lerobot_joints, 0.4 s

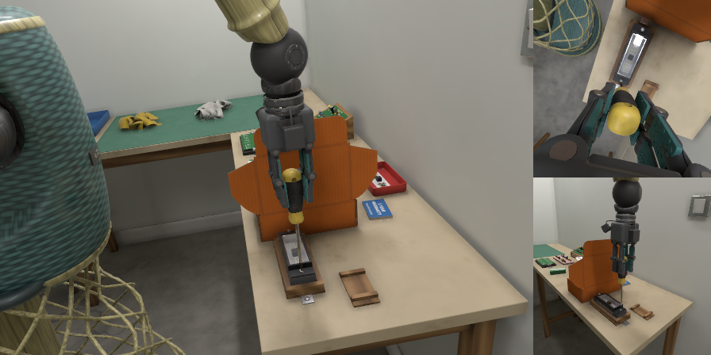R joints 155 7 11 129 -23 -28 113, 560 -171 219, 0 0 -100, 100 6 0, 31. Torso joints 655. Camera 456 -809 549, 9 90 -42, 98 -15 -12
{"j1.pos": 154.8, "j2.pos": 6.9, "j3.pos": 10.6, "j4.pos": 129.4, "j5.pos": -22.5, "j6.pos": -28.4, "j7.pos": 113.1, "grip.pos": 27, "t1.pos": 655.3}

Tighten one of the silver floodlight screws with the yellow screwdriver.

{"j1.pos": 152.4, "j2.pos": 16.4, "j3.pos": 16.2, "j4.pos": 129.4, "j5.pos": -40.7, "j6.pos": -33.5, "j7.pos": 82.8, "grip.pos": 19, "t1.pos": 656.8}
